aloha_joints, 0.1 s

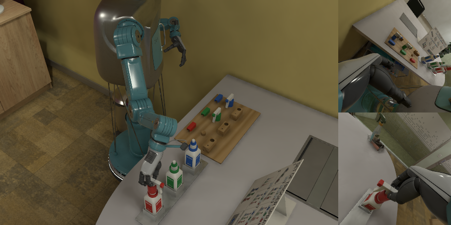R joints 21 34 51 87 -26 -103 51, 240 -729 230, 1 0 -100, -48 -88 0, 9, tips 15 34 124, 21 56 125, 4 59 125. L joints -35 12 15 134 76 -82 35, 190 133 183, -32 -92 -22, -80 14 58, 96, tips 15 12 123, 21 -106 124, 4 -106 125. Torso joints 367. Base. Camera 428 -1448 1281, -12 71 -69, 99 16 -1
[-0.619, 0.218, 0.264, 2.337, 1.327, -1.423, 0.606, 1.00, 0.015, 0.012, 0.123, 0.021, -0.106, 0.124, 0.004, -0.106, 0.125, 0.371, 0.594, 0.898, 1.521, -0.449, -1.801, 0.885, 0.10, 0.015, 0.034, 0.124, 0.021, 0.056, 0.125, 0.004, 0.059, 0.125, 0.367, 0.000, 0.000, 0.000]

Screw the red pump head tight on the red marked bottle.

[-0.618, 0.218, 0.263, 2.335, 1.326, -1.423, 0.605, 1.00, 0.015, 0.012, 0.123, 0.021, -0.106, 0.124, 0.004, -0.106, 0.125, 0.595, 0.612, 0.870, 1.269, -0.742, -1.885, 1.201, 0.00, 0.018, 0.050, 0.118, 0.020, 0.047, 0.122, 0.004, 0.054, 0.123, 0.367, 0.000, 0.000, 0.000]
